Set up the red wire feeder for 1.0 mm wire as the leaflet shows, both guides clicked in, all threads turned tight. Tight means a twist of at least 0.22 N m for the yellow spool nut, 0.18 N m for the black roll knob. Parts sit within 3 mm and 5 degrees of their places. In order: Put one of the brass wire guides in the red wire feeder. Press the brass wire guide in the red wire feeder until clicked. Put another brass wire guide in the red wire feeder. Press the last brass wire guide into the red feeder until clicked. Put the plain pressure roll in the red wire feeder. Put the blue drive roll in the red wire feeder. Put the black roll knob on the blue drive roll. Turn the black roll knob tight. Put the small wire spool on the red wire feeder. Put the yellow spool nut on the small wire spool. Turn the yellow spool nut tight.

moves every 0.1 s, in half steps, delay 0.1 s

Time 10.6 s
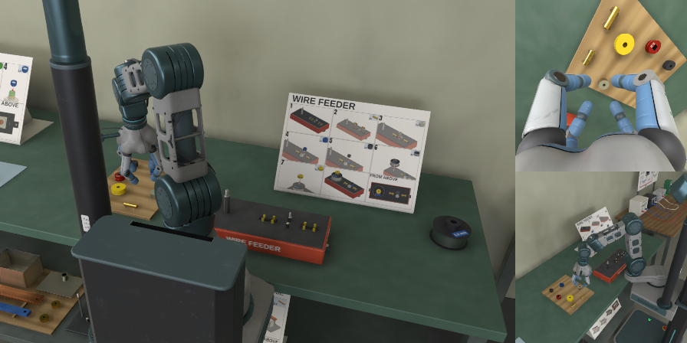C531 R425680533501599512543489589054t500464657i536500657m500536657r464500657e459582474

R469540475485478501500
R478526481489484502500
R488514487493490502500
R497506497
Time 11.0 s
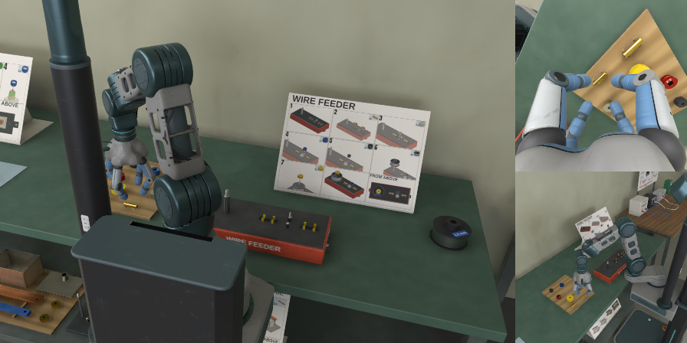C531 R419688528500600501529499596054t500464657i536500657m500536657r464500657e455584479

R500502500
R500500500
hold
hold
R502520501500502500500
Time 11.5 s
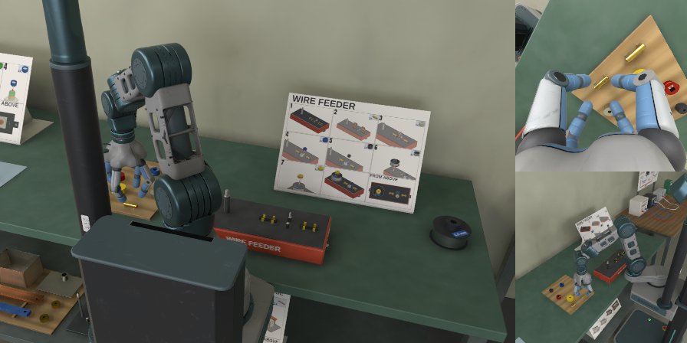C531 R419688527500600500529500596054t500464657i536500657m500536657r464500657e455584479

R503540503
R503546503
R502540501
R501530498
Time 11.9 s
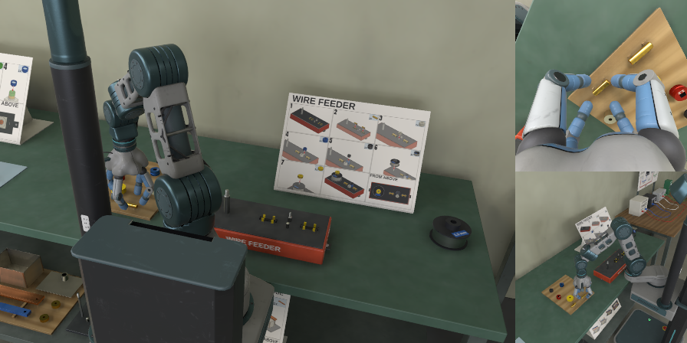C531 R419697528500600500529500596054t500464657i536500657m500536657r464500657e452586483

R500522500
hold
hold
R500502500
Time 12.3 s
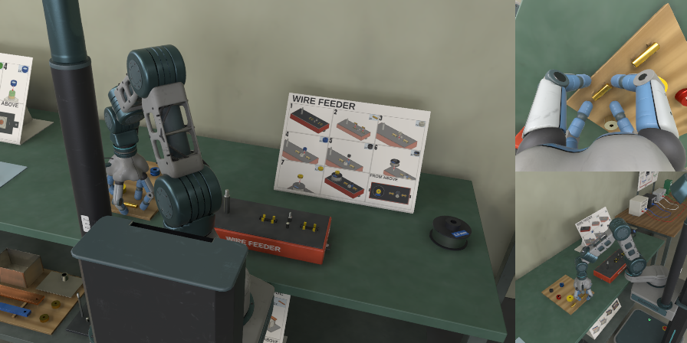C531 R419699528500600501529499596054t500464657i536500657m500536657r464500657e451586484

R500500500t500506500i495500500m500495500r505500500
R502498501t500512500i489500500m500489500r511500500
Rt500512500i489500500m500489500r511500500
Rt500507500i489500500m500489500r511500500
Rt500502498i499500499m500499499r501500499
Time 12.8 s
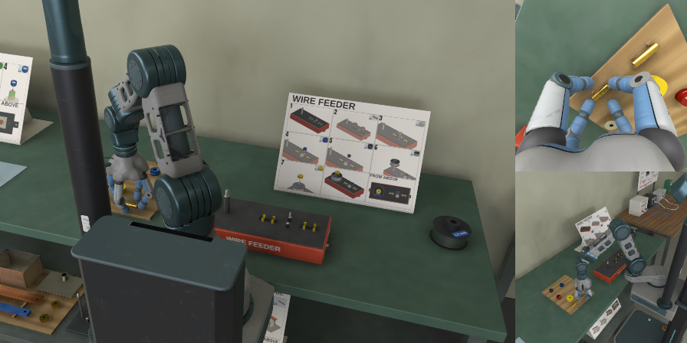C531 R419699528500600500529500596036t500472658i528500658m500527657r472500658e452586484

Rt500503497i496500497m500498497r504500497
Rt500503497i495500496m500498497r505500496
Rt500508498i488500496m500491497r512500496
Rt500508499i487500496m500491498r513500496
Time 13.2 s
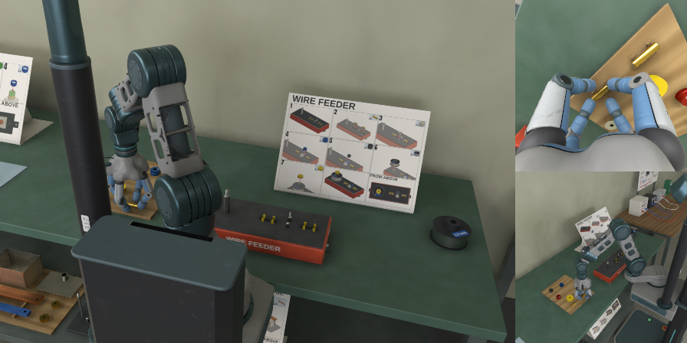C531 R420699528500600500530500596029t500476655i528500657m500523655r472500656e452586484

Rt500507499i486500496m500491498r514500496
Rt500504499i485500495m500494498r514500495
Rt500503499i484500494m500495498r516500494
Rt500502499i483500493m500496498r517500493
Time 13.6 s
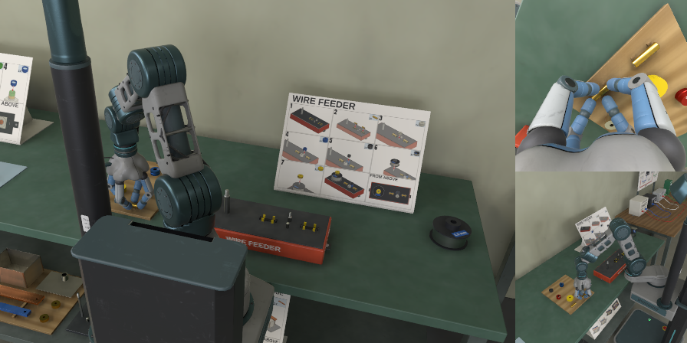C531 R420699528500600500529500596011t500484654i527500658m500514653r473500657e452586484

Rt500502499i482500492m500496498r518500492
Rt500502498i481500491m500497498r519500491
Rt500502499
hold
hold
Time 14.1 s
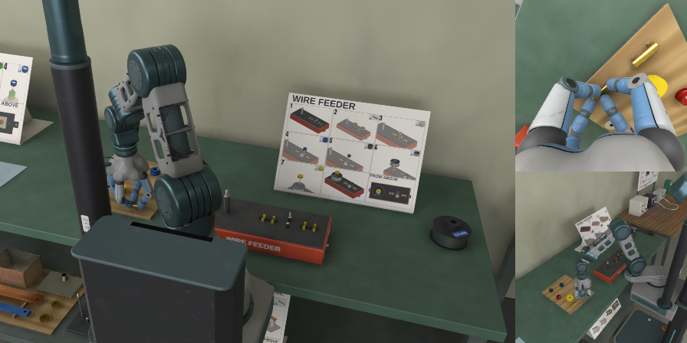C531 R420699528500600500529500596003t500487652i526500657m500509650r473500657e452586484

hold
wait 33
R500476500
R505450498
R531434491
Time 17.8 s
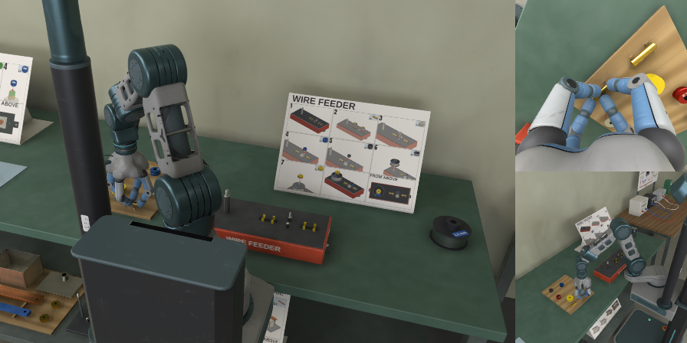C531 R420694528500600501529499596003t500487652i526500657m500509650r473500657e454585481

R562430483
R583432479
R591438475498500499500
R596444475
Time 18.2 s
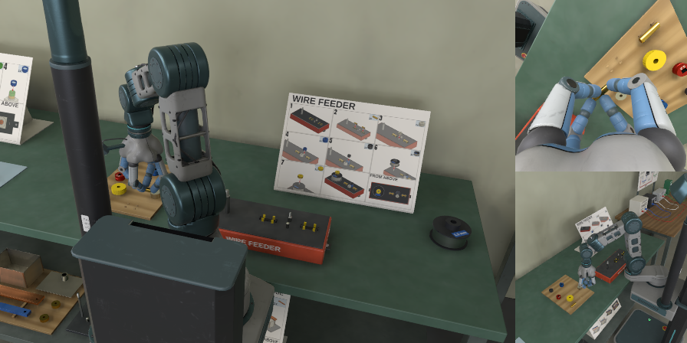C531 R435680524499600501529499596003t500487652i526500657m500509650r473500657e468580469

R600448475498498499500
R603452473
R604456474
R605460472
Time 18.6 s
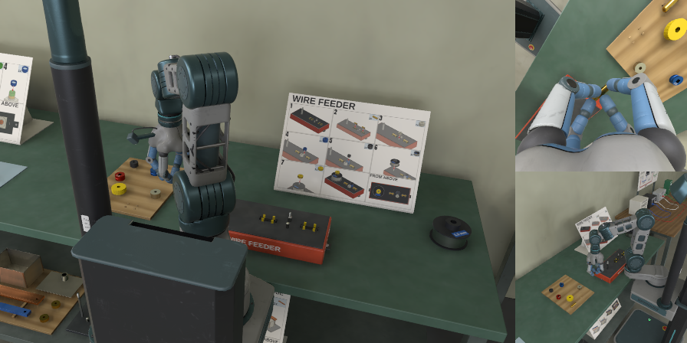C531 R456669518499600501529499596003t500487652i526500657m500509650r473500657e482581454

R607464473
R608472471499498497500
R610478472
R610486470
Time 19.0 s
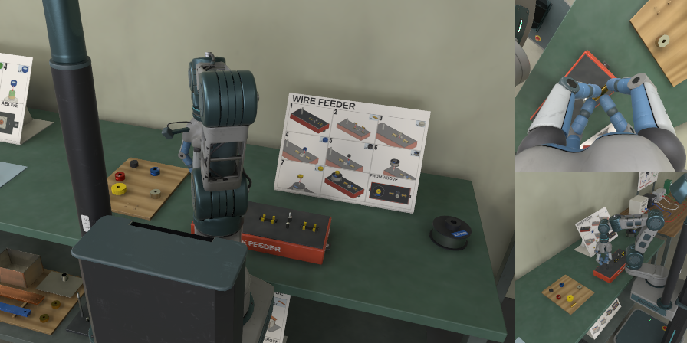C531 R479663512499600501528499596003t500487652i526500657m500509650r473500657e491584442

R612496471
R610512472498498499500e527506476
R607526473
R597546476
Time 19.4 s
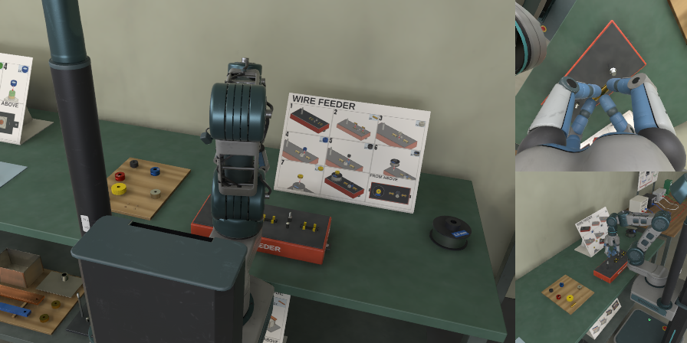C531 R502665506499600501527500596003t500487652i526500657m500509650r473500657e496586436

R581560478499500497500
R555556485e536488512
R533544492e570486508
R517528496e569488503
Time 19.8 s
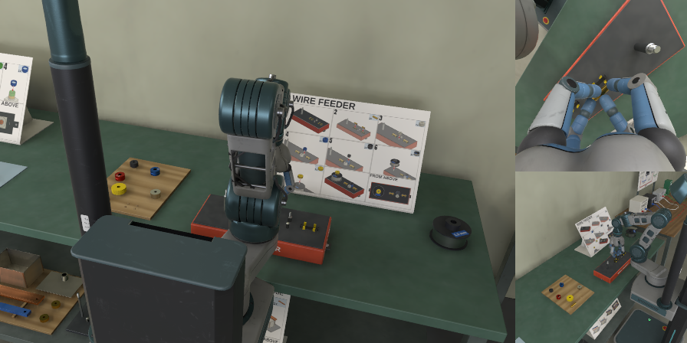C531 R514676503500600500527500596003t500487652i526500657m500509650r473500657e504583437

R508514497e540494501
R500504500e518498498
Re511500500
hold
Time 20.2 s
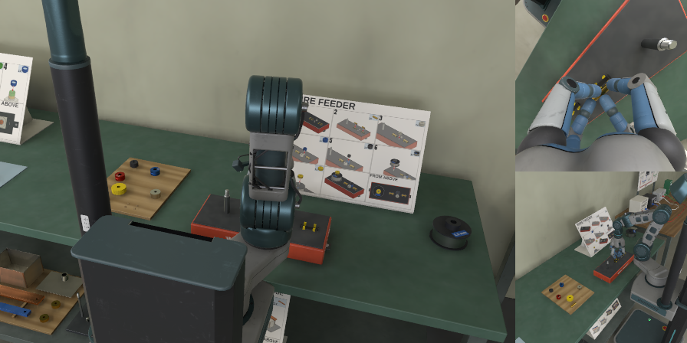C531 R515678503500600500527500596003t500487652i526500657m500509650r473500657e510583438

Re511498500
hold
hold
hold
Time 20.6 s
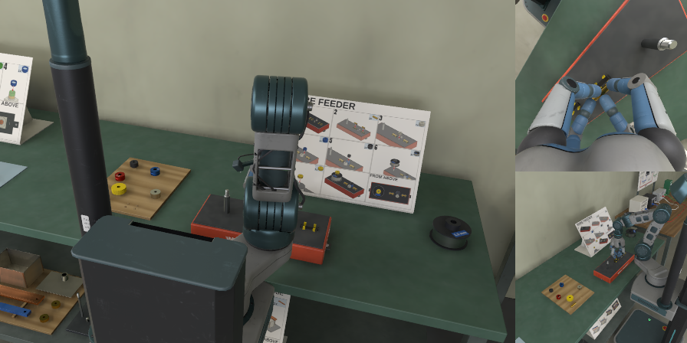C531 R515678503500600500527500596003t500487652i526500657m500509650r473500657e511582437

R499518502e508496514
R499536504e515492527
R499542504e520492531
R499534502e520494525
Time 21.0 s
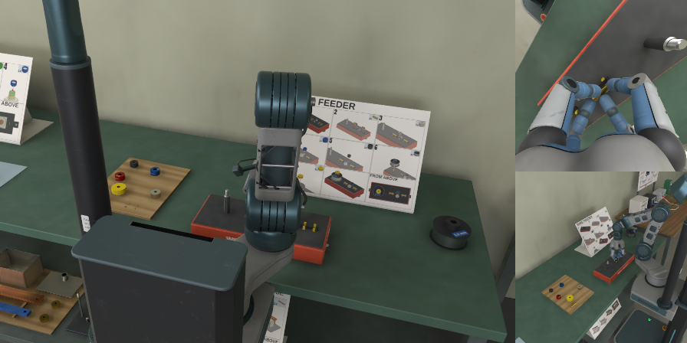C531 R515684503500600500527500596003t500487652i526500657m500509650r473500657e514581442

R501524498e515496517
R501518498e510496513
R498510499e506498507
R500504500
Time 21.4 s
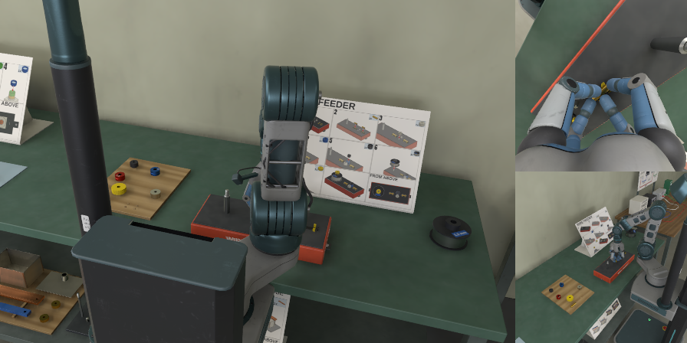C531 R515688503500600500527500596003t500487652i526500657m500509650r473500657e516580445

hold
hold
Rt500498501i484500493m500502501r517500493
Rt500491502i492500496m500510504r508500496
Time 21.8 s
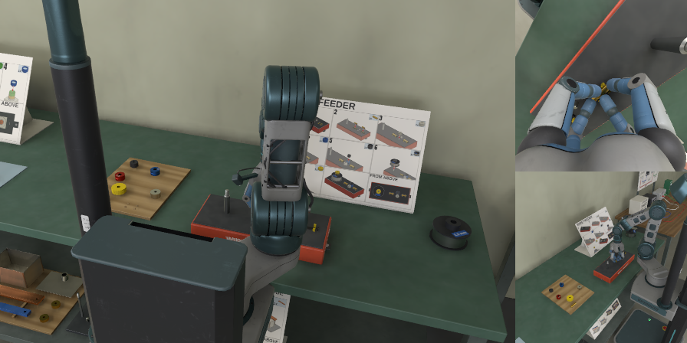C531 R515688503500600500527500596003t500487652i526500657m500509650r473500657e516580445

Rt500483504i502500499m500520506r498500499
Rt500483504i506500500m500521506r494500500
Ri506500501
Ri506500501m500508502r495500501
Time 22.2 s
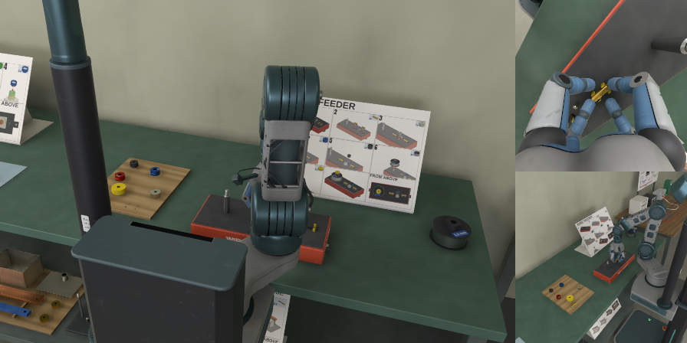C531 R515688503500600500527500596041t500469657i531500657m500529656r469500657e516580445

R500492500i502500500r498500500
R500480500e510500487
R500476500i499500500e514500486
R500484500r501500500e512500492
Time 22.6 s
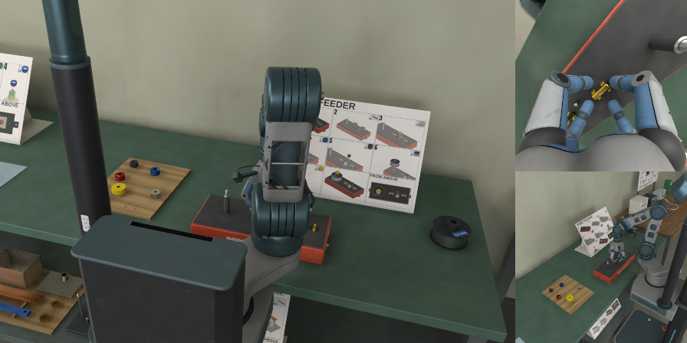C531 R515685503500600500527500596045t500468657i533500657m500532657r467500657e518580443

R499492502
hold
hold
hold
Rt500511500i488500500m500489500r511500500
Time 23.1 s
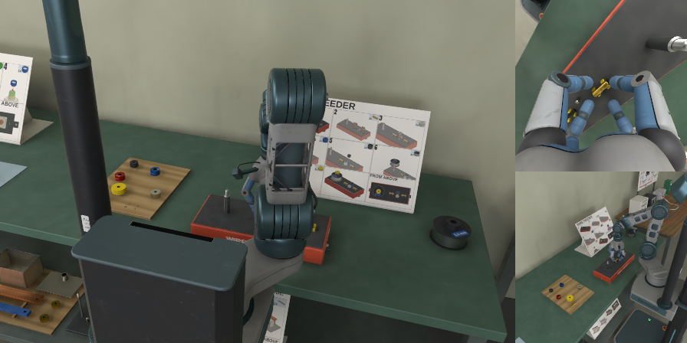C531 R515684503500600500527500596045t500468657i533500658m500532657r468500657e519580443

hold
Rt500512500i487500500m500489500r511500500
Rt500505500i494500500m500494500r505500500
Rt500505500i495500500m500496500r505500500
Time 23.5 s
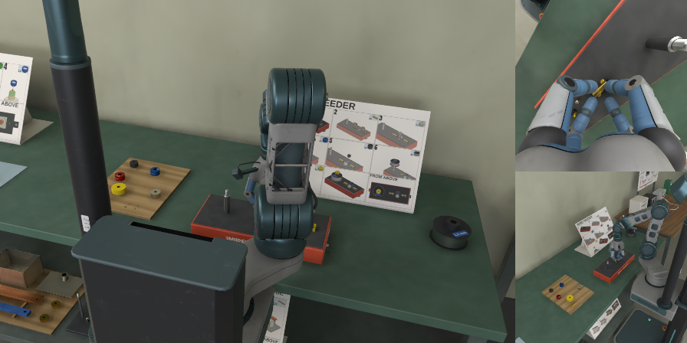C531 R515684503500600500527500596022t500480657i520500658m500521657r479500657e519580443

Rm500496500r505500500
Rt500503499i495500498m500497499r503500499
Rt500506497i490500495m500491496r509500496
R500504500t500502499i497500499m500498499r502500499
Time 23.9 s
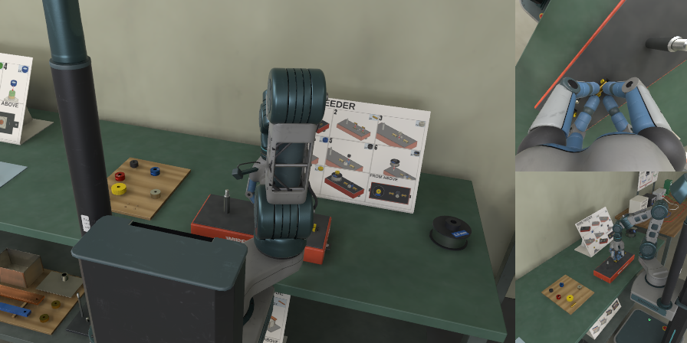C531 R515684503500600500527500596013t500485656i515500656m500517656r484500656e519580443

R500512500t500503499i494500498m500495498r506500498
R500520500t500505498i493500496m500493496r508500496
R500522500i492500496m500492496e509498516
R501520498t500496502i507500503m500504503r495500503
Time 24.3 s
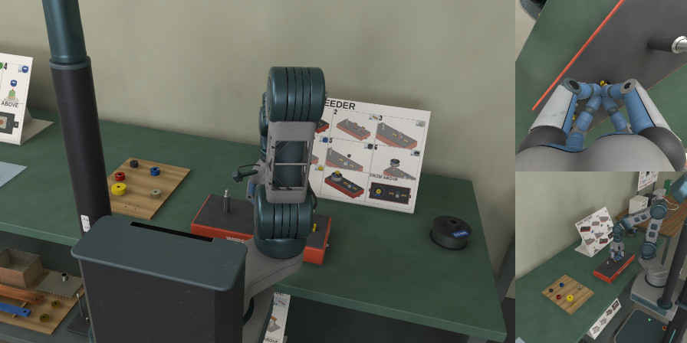C531 R515686504500600500527500596005t500488655i510500653m500512654r489500653e519580444

Ri509500505r492500505
Rt500496502i510500506m500504503r491500506
Ri511500507r490500507
Ri513500507r488500507
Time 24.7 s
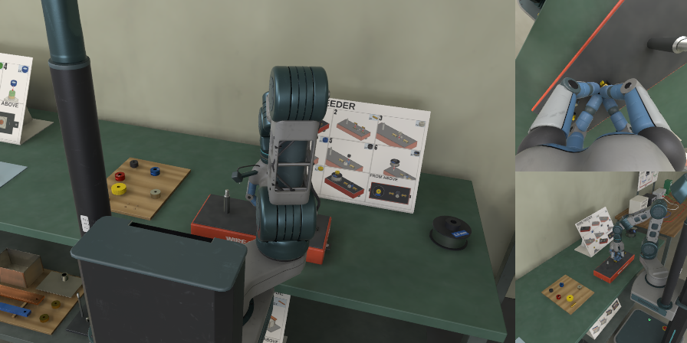C531 R515686504500600501527499596013t500484657i510500654m500516657r490500654e520580444

R501522498i514500507r487500507
R501526498i515500507r485500507
R501528498i517500508r484500508
Ri518500508r482500508
Ri520500509r481500509
Ri521500509r479500509
Ri522500509r478500509
R501518498i524500510r477500510
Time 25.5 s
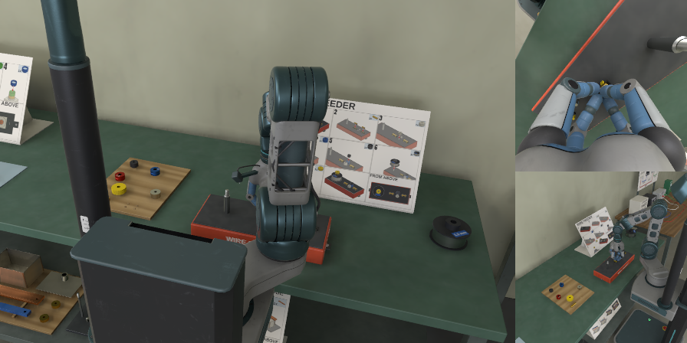C531 R515686504500600501527499596014t500484657i510500654m500516657r490500654e520580444

R501498498497498501500i525500510r475500510e511500498
R496472500497492501500i527500510r474500510e515500484
R484446502500482500500r478500507e509500476
R462436509500474500500i493500497r501500499
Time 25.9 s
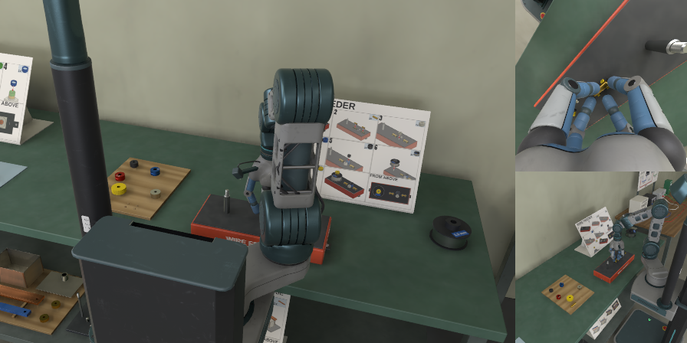C531 R513680504500600500521500598014t500484657i534500664m500516657r467500664e522580441

R440448515500472500500i484500494r514500495
R433468519500474500500i483500494r517500494
R435484518500480500500i490500496r512500495
R454494512500488500500
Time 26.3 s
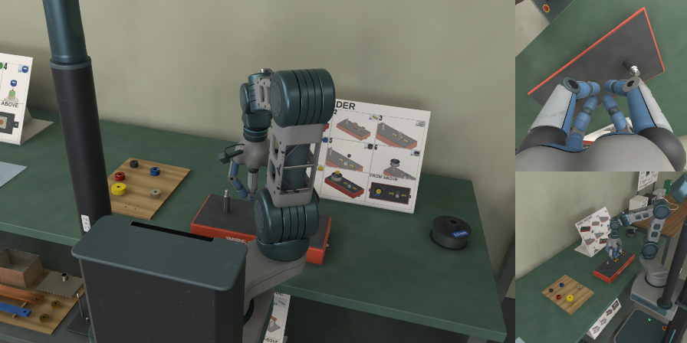C531 R501672507500600500503500600014t500484657i519500658m500516657r481500659e520580443

R478498507
hold
Rr501500500
hold
Rt500496502i505500502m500504502r495500502
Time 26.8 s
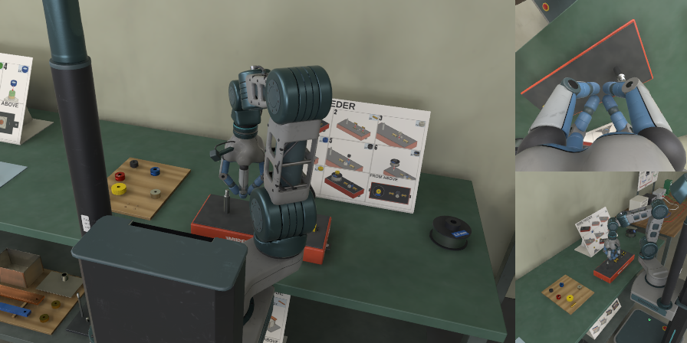C531 R498672508500600500501500600014t500484657i517500658m500516657r483500658e520580444

Rt500478507i530500508m500522507r470500508
Rt500454507i570500502m500544507r430500502
Rt500437501i589500487m500567500r411500487
Ri584500474m500551497r419500474
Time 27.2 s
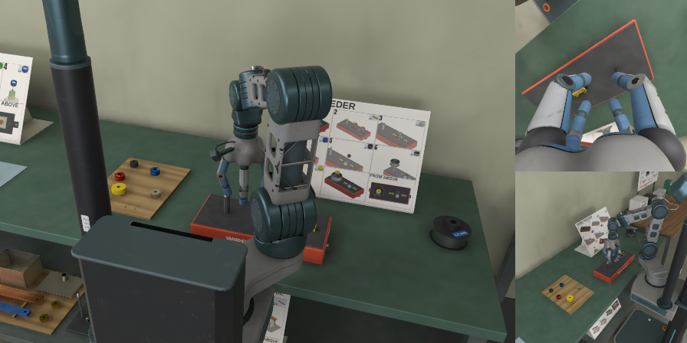C531 R498672508500600500501500600094t500441665i572500664m500554665r427500664e520580444

Rt500468493i551500475m500540492
Rt500484494m500519494
Ri509500493r491500493
Ri504500497
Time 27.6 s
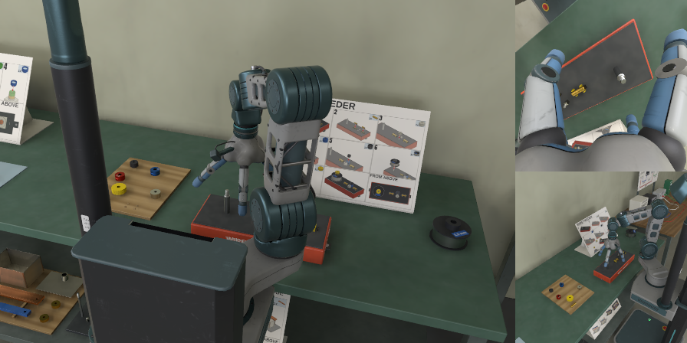C531 R498672508500600500501500600160t500408658i622500640m500592658r377500640e520580444

R488498504500494500500t500511500m500489500
R465492508500486500500m500489500
R436490516500476500500t500512500m500489500
R411496524500468500500t500510499m500491499
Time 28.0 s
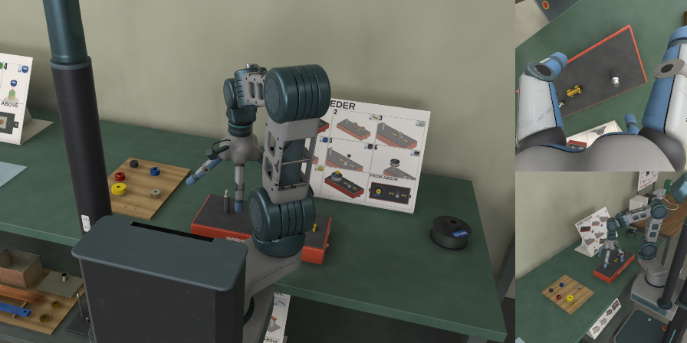C531 R491670510500600500491500600144t500419658i624500638m500582658r376500638e518580447

R399504529500464500500t500511499m500490499
R392510529500462500500t500511500m500490500
R392514529500462500500t500512500m500489500
R393518527499462502500t500513500m500488500
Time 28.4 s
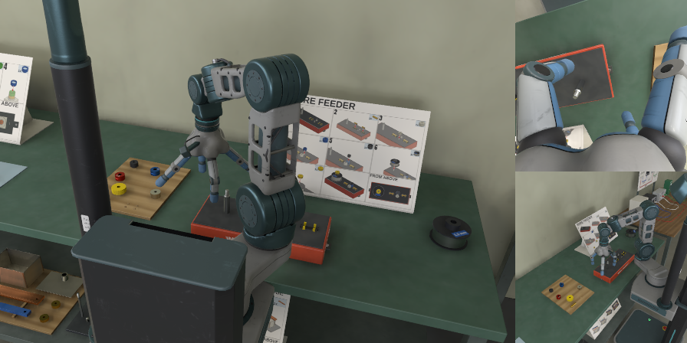C531 R469672516501600500465500594120t500432657i624500638m500571658r376500638e507580461

R393520527499460502500t500512500m500489500
R395520528502460501500t500512500m500489500
R394520530502462501500t500512500m500488500
R395522528502462501500t500512500m500488500
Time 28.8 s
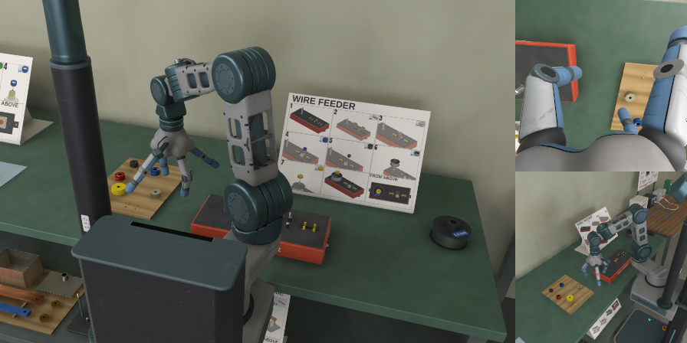C531 R446676522501600500439501580091t500448657i624500638m500558658r376500638e492582474

R395524528501462503500t500512500m500488500
R395524528501462503500t500512500m500488500
R395524528502462501500t500505500m500488500
R395526528502462501500t500505500m500489500
